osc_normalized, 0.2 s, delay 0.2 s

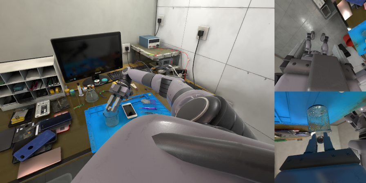R 422 -477 854, 8 82 -57, -100 9 -1, 24. L 403 -2 1119, 0 0 -100, 0 -100 0, 94. Camera 96 -81 1279, 35 -76 -55, -91 -42 0

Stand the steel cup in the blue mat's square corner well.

[-0.002, 0.001, 0.014, -0.062, 0.002, 0.000, 0.55, 0.000, 0.000, 0.000, 0.000, 0.000, 0.000, -1.00]
